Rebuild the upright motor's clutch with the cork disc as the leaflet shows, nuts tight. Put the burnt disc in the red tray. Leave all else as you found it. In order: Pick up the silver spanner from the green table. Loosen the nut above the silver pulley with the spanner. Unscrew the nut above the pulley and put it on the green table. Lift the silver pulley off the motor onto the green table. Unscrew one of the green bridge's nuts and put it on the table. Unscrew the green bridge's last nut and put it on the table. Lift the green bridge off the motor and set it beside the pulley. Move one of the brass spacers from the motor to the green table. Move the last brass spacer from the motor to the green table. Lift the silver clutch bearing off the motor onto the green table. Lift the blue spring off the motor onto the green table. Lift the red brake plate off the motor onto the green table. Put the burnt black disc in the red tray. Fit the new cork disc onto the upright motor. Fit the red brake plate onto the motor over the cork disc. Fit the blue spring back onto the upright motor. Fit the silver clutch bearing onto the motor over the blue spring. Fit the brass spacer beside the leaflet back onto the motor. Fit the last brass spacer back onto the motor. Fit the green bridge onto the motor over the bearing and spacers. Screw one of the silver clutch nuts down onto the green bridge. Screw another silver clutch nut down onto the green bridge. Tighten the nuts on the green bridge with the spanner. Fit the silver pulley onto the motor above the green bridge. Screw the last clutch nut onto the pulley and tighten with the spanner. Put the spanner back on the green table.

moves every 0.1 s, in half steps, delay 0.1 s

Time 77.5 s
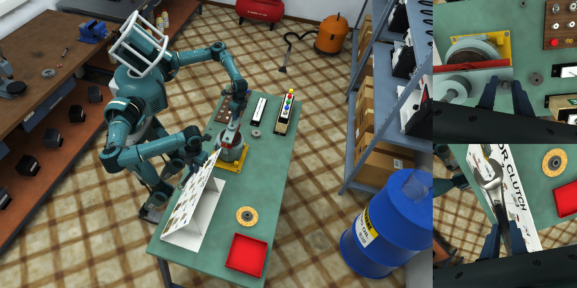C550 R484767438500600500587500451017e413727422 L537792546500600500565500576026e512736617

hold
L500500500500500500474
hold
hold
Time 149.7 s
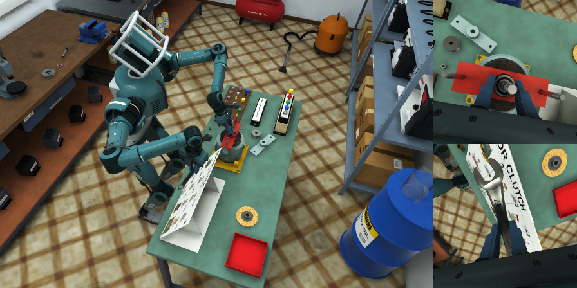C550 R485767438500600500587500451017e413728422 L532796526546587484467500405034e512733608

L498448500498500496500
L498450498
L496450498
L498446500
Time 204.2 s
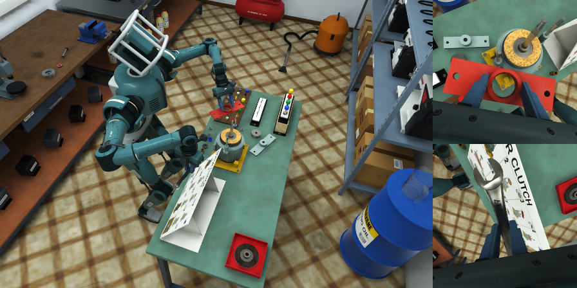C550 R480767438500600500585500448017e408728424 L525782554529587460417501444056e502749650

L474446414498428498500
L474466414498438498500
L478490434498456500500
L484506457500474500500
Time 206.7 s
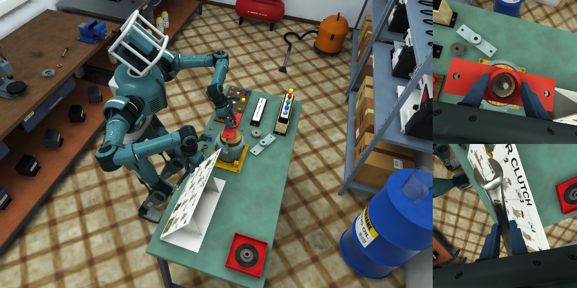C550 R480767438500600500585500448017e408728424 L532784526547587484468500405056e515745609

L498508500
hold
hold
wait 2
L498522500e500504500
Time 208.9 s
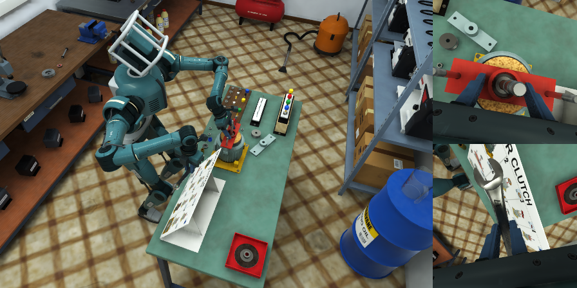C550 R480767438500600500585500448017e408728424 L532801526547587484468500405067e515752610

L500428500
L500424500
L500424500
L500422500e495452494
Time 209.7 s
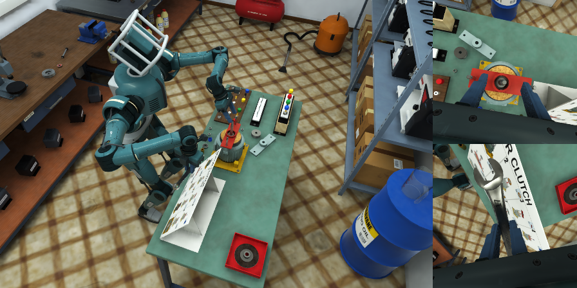C550 R480767438500600500585500448017e408728424 L529772529546587481461500408054e514738613

L440560575500536500500
L449590565500538502500
L459604554500540502500
L464612547500540502500
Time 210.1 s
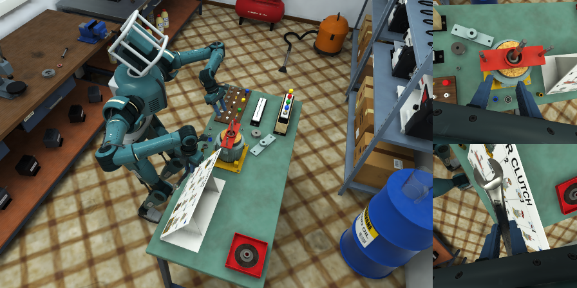C550 R480767438500600500585500448017e408728424 L517783544539586468436501423041e509746635

L465612541500540502500e456550574
L463616537500538502500e455544564
L463612535498534500500e456536552
L463604533500528500500
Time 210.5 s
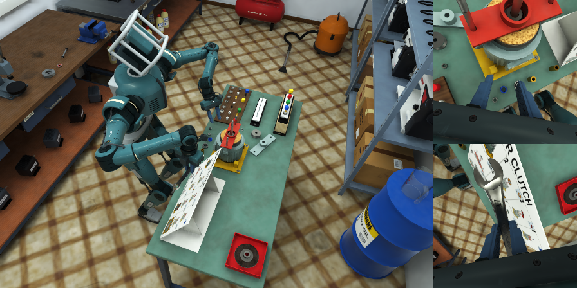C550 R480767439500600500585500448017e408728424 L509810554526587458415500447041e498760653

L464592529500524500500
L472572521500518500500
L483546514500510500500
L493522507500506500500
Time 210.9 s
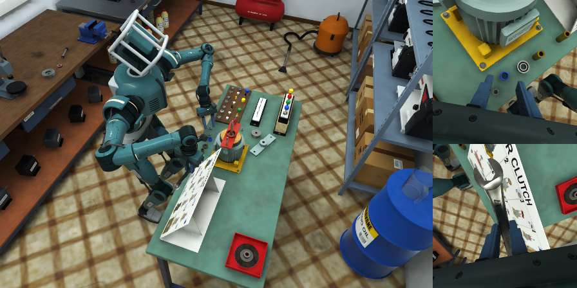C550 R480767439500600500585500448017e408728424 L502827559520587454408501461041e494764658

hold
L500500502
hold
L502504498
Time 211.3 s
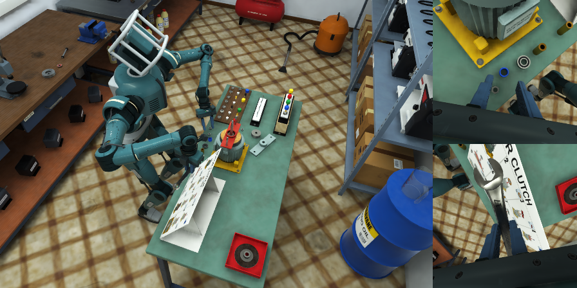C550 R480767438500600500585500448017e408728424 L501830560519587453407501464041e493765659

L505520490
L506538481
L508552473
L512556471
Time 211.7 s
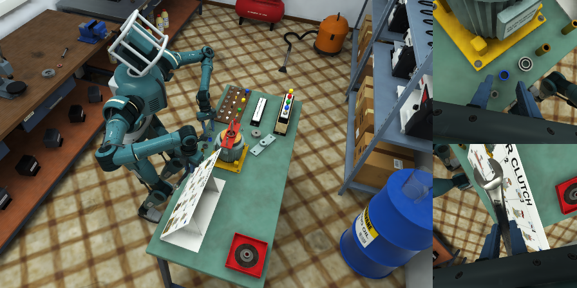C550 R480767438500600500585500448017e408728424 L503836557519587454407501463041e494768656

L510548477
L507534483e512514477
L503518492e509504485
Le502502496
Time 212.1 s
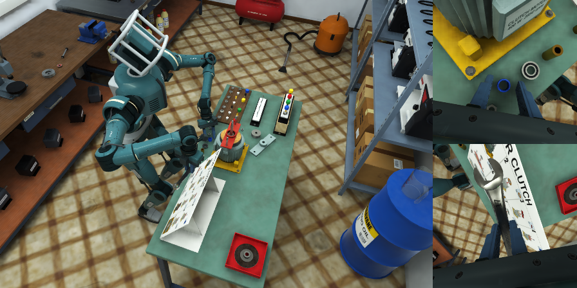C550 R480767438500600500585500448017e408728424 L505845552519587454407500463041e497774650

hold
L498498500500500500460
hold
hold
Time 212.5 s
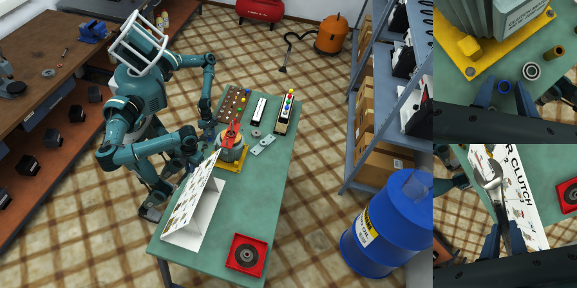C550 R480767438500600500585500448017e408728424 L505845552519587454407500463031e497774649

L500500500
hold
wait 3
L500482500
L502456500
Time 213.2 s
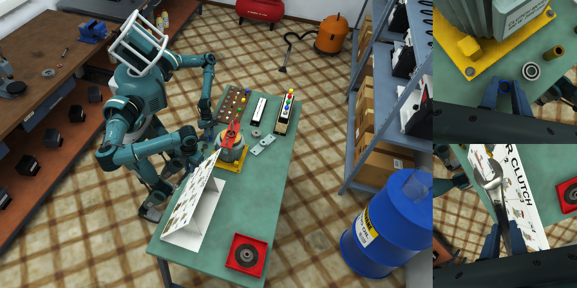C550 R480767438500600500585500448017e408728424 L505845552519587454407500463022e497774649

L510420495500496500500
L517392490500492500500
L521378488500488502500e518444496
L525372488500486502500e519442490
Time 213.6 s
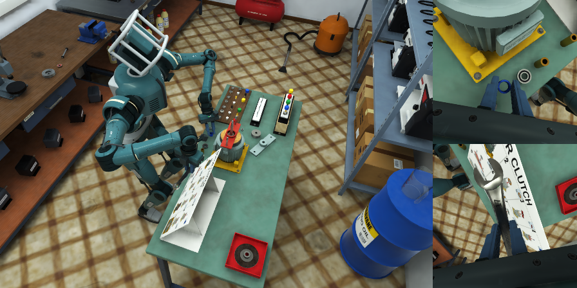C550 R480767438500600500585500448017e408728424 L507826551520587454408500460022e500764650

L527372486500484500500e521442482
L526374482500480500500e524442472
L528374477500474500500
L534376473502466500500
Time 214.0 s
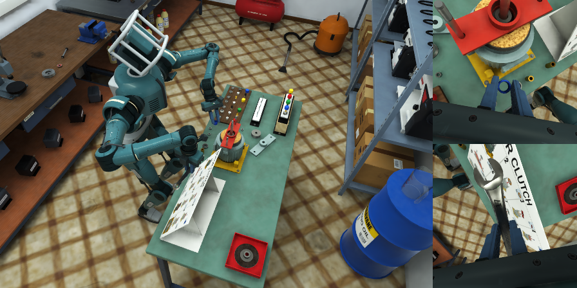C550 R480767438500600500585500448017e408728424 L511802549525587457414500450022e503755647

L541382462502454498500
L546392452500444498500
L549416438500436498500e530436385
L546444430500434498500e521442376
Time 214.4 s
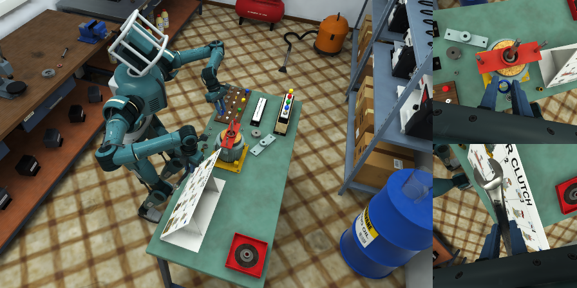C550 R480767438500600500585500448017e408728424 L519776541537587467434500425022e510742632

L533482441502448498500
L519508460500468498500
L508514481
L503506494498496500500
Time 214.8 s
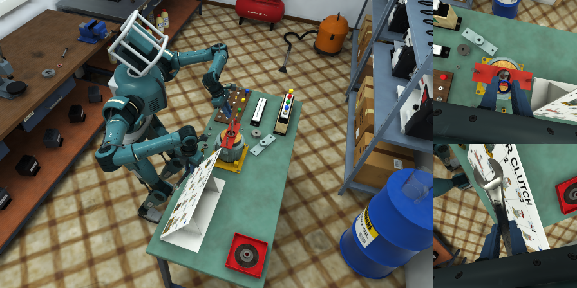C550 R480767438500600500585500448017e408728424 L526770529547587484467501406022e513735611

L500502500500500500500
hold
L502502500
L520504494
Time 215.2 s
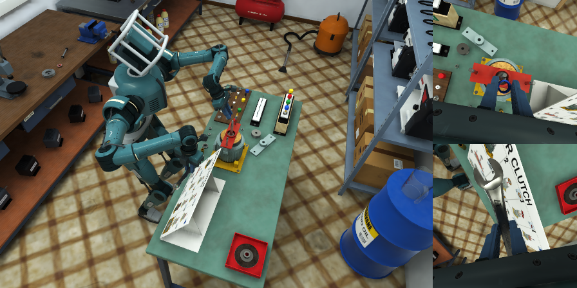C550 R480767438500600500585500448017e408728424 L527771528548587484468500405022e513735610

L533506489
L527508490
L514510495
L504518500
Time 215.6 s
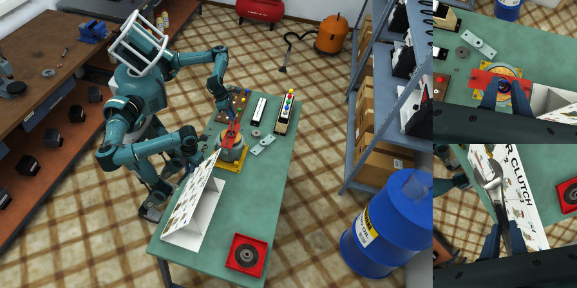C550 R480767438500600500585500448017e408728424 L532772526547587485468500405022e514736609

L500528502
L500542502
L500548500
L498542500
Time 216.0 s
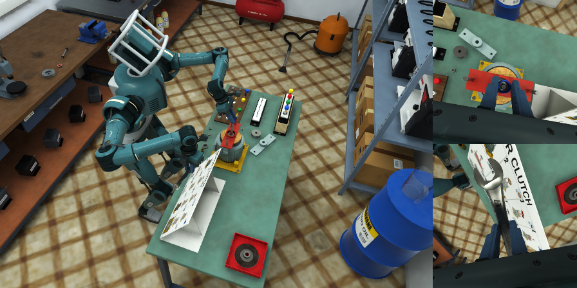C550 R480767438500600500585500448017e408728424 L532778526547587484468500405022e514739609

L498530500
L500514500
hold
hold
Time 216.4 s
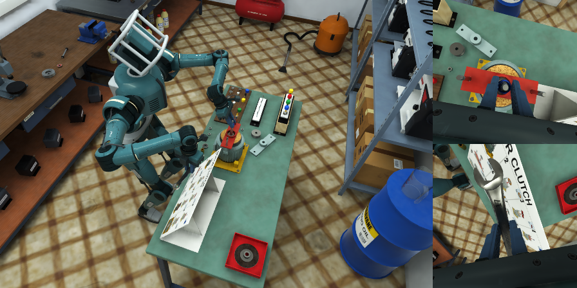C550 R480767438500600500585500448017e408728424 L532785526548587484468500405022e515743609

L500524500
L500550502
L500558502
L498552500
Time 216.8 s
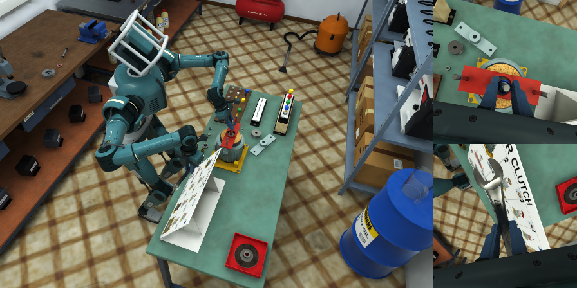C550 R480767438500600500585500448017e408728424 L532790526547587484468500405022e515745609

L498540500
L500526500
L500514500
hold
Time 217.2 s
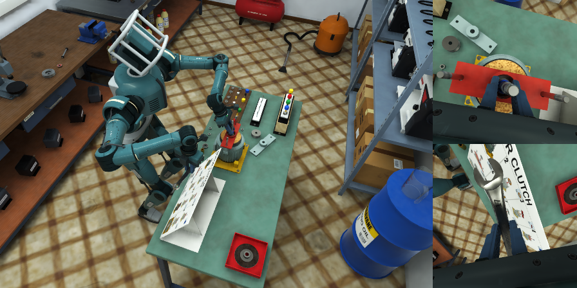C550 R480767438500600500585500448017e408728424 L532799526547587484468500405022e515750609

hold
hold
L500500500500500500511
hold
hold
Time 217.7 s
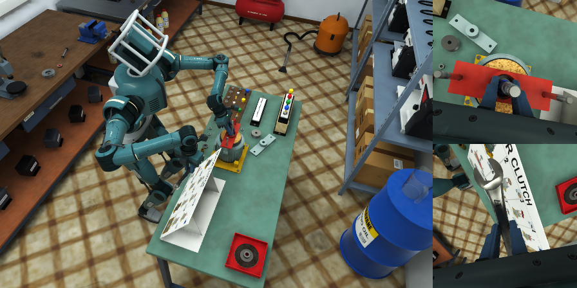C550 R480767438500600500585500448017e408728424 L532800526547587484468500405030e515750609

hold
L500484500
L500458500
L500432500
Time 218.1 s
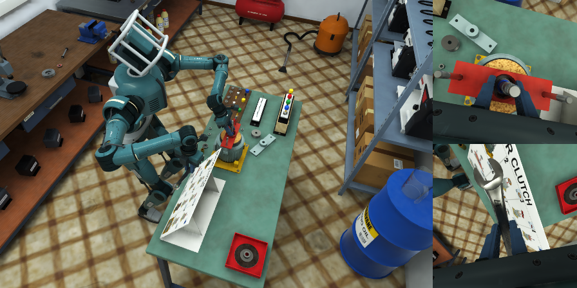C550 R480767438500600500585500448017e408728424 L532799526547587484468500405033e515750609

L500416500e498454500
L502408500e496448498
L500406500e494448497
L481430512500516500520
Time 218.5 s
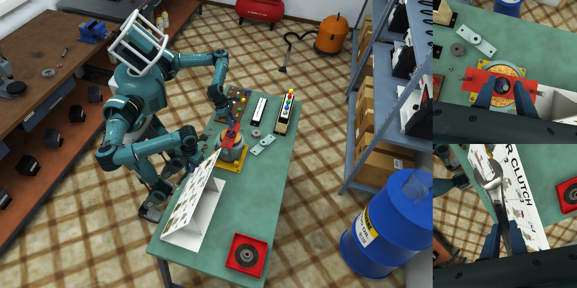C550 R480767438500600500585500448017e408728424 L532779526547587484468500405033e514738609

L451466534500542500500
L430516550500560502500
L424560549498566502500
L427592538498560502500
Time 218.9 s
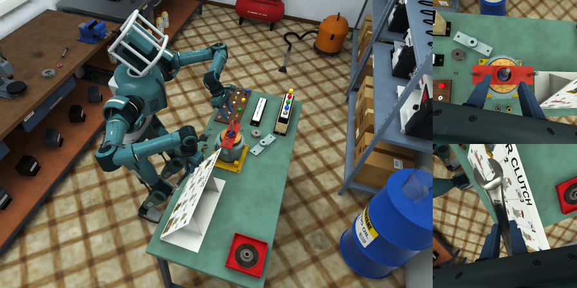C550 R480767438500600500585500448017e408728424 L523774532542587473445500417052e513738620

L433604532500552502500
L440608527500540500500
L446612525500530500500e482556544
L450616524500526502500e479556534
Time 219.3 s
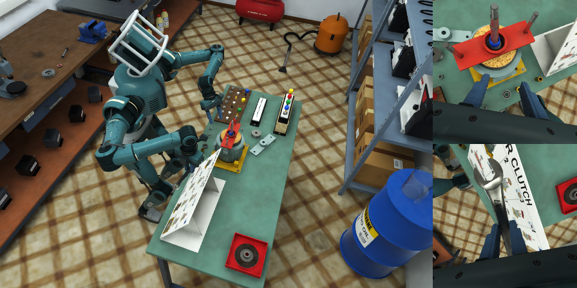C550 R480767438500600500585500448017e408728424 L509795540529586459417500444053e509752636

L454614522500522502500e480554526
L458610522500516500500e480554522
L460604520500514500500e479554518
L467584517500510500500e483542512
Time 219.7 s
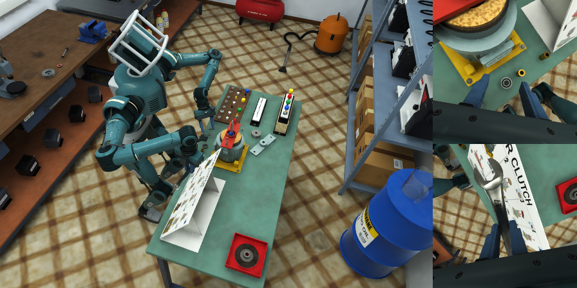C550 R480767438500600500585500448017e408728424 L499819544521587455409500458053e505764642

L479560512500506500500
L489534507500504500500
hold
L500502500
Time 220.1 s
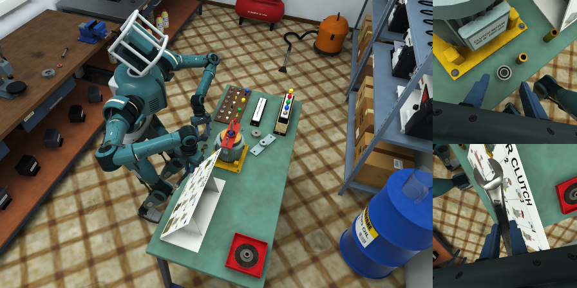C550 R480767438500600500585500448017e408728424 L494833547519587454407500463053e502771644

hold
L500500500
L502510496
L505528486
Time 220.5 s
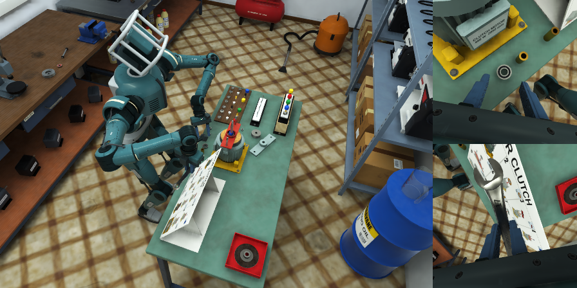C550 R480767438500600500585500448017e408728424 L494834547519587454407500463053e502771643

L510542477
L512550475
L510546477
L506536481
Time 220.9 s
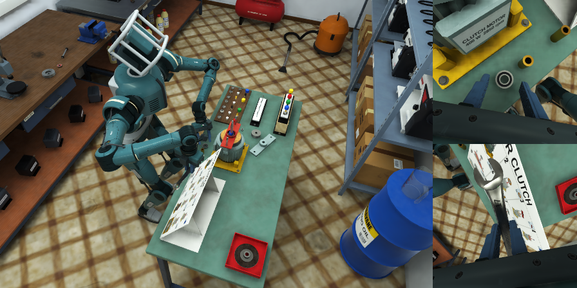C550 R480767438500600500585500448017e408728424 L496843542519587454407500463053e503776639

L505524488
hold
L500502500
hold
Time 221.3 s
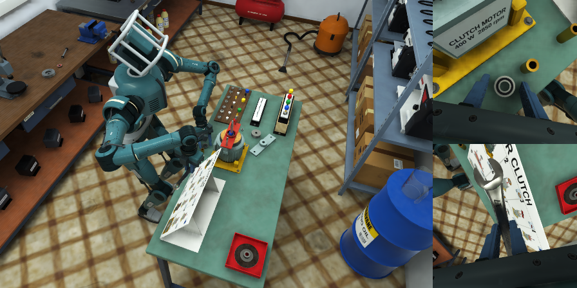C550 R480767438500600500585500448017e408728424 L497847540519587454407500463053e503779636

L500500500500500500460
L500500500500500500460
L500500500500500500460
L498500500500500500460
L500500500500500500465
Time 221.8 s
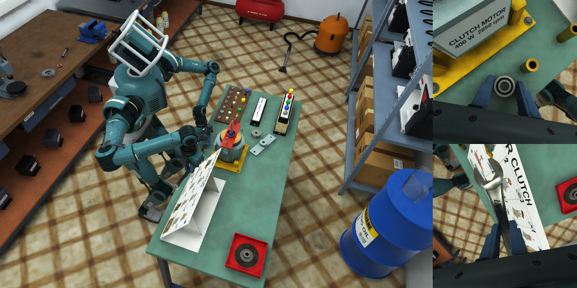C550 R480767438500600500585500448017e408728424 L497847540519587454407500463035e503779636

hold
L500500500
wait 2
L500480500e506484501
L500456500500498500500e510474503
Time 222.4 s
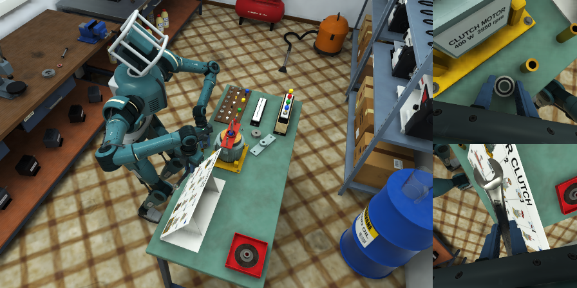C550 R480767438500600500585500448017e408728424 L497847540519587454407500463034e503779636

L502420498500488500500e514466499
L501392494500478500500e519460490
L505374492500474500500
L507368491500472500500
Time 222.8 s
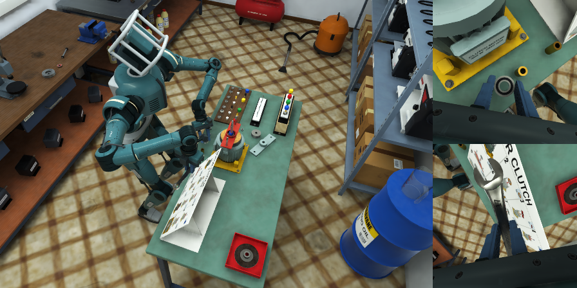C550 R480767438500600500585500448017e408728424 L497831539522586455410500456034e505772636

L509370491502472500500
L513368489502472500500e529432459
L519370486500472500500e525424460
L529376485500474500500e517426464
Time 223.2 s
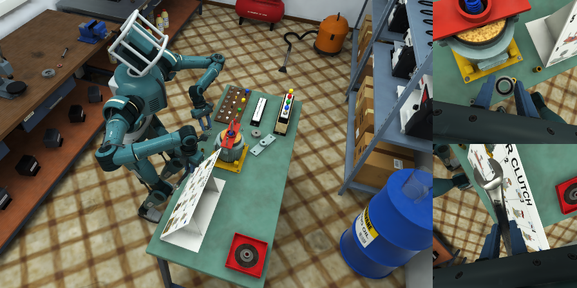C550 R480767438500600500585500448017e408728424 L499803538531587461421500438034e511760628

L548384480500474500500e509432465
L570398476500470500500
L588422472500458498500
L592452472500448498500
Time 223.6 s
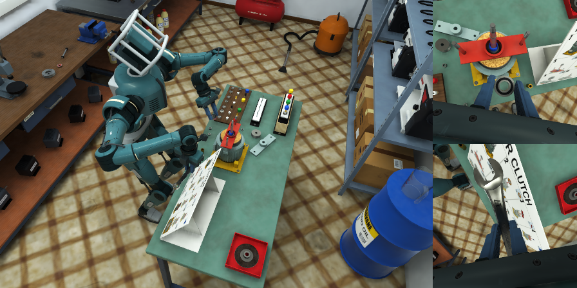C550 R480767439500600500585500448017e408728424 L509778534538587468436500423034e513745621

L572484476500450498500
L547508484500460498500
L521514492500478498500
L508508497
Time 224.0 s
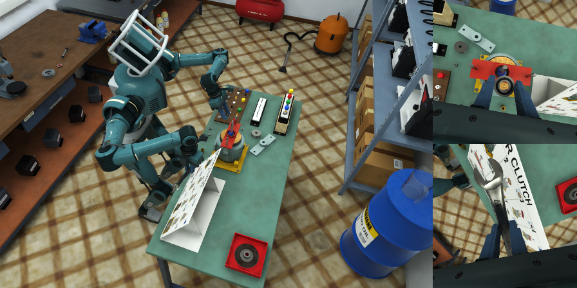C550 R480767438500600500585500448017e408728424 L524773529546587483466500406034e514741610

hold
hold
L512502497
L525502492
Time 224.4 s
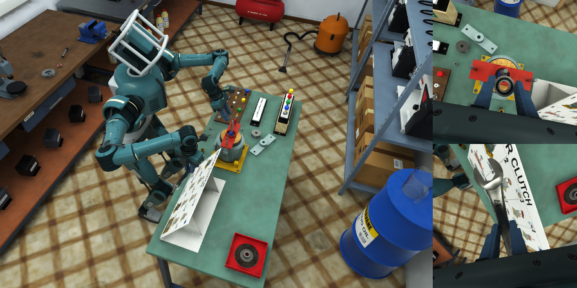C550 R480767438500600500585500448017e408728424 L525774529547587484469500405034e514742609

L531504489
L527504492
L518506494
L508508497
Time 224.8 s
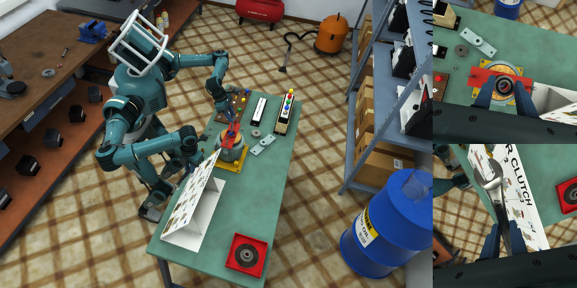C550 R480767438500600500585500448017e408728424 L531774527547587484469500405034e515742608

L502514500
L500522500
L500534500
L500542500
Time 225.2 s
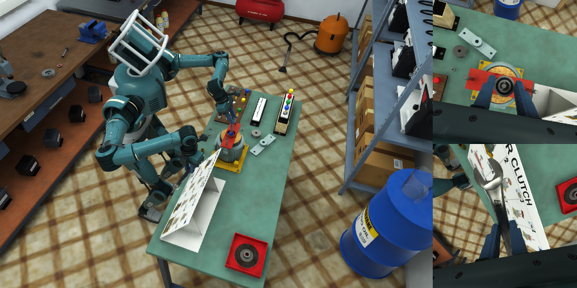C550 R480767438500600500585500448017e408728424 L532778526547587484468500405034e515744608

L500538502
L500530502
L500522500
L498520500
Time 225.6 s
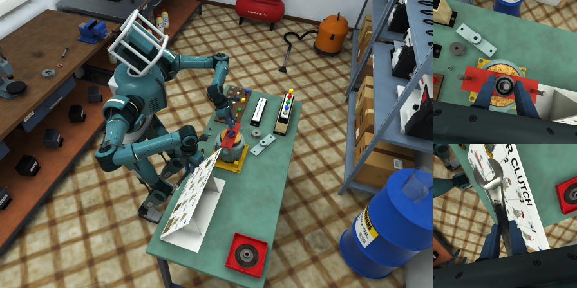C550 R480767438500600500585500448017e408728424 L532785526547587484468500405034e515748609

L498518500
hold
L500514500
hold
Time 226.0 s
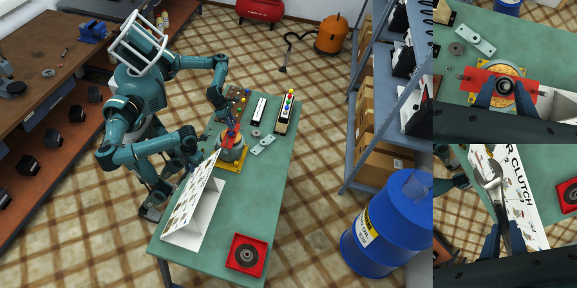C550 R480767439500600500585500448017e408728424 L532786526548586484469499405034e515749609

L500514500
L500524500
L500534500
L500540502
L498540502
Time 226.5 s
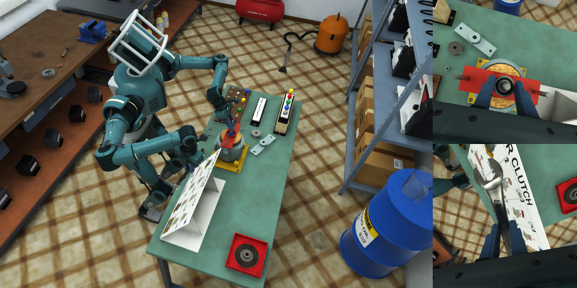C550 R480767439500600500585500448017e408728424 L532789526548586484469500405034e515750609

L498540500
L500540500
L500540500
L498538502
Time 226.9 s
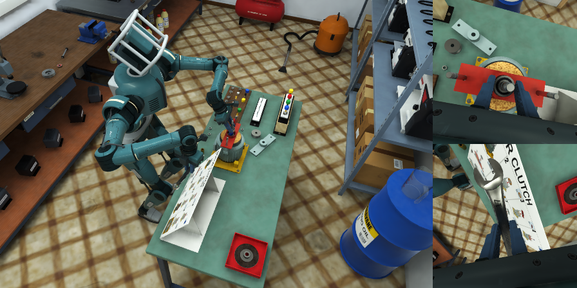C550 R480767439500600500585500448017e408728424 L532794526548586483469499405034e515753610

L498530502
hold
hold
L500510500
L500502500502500504511
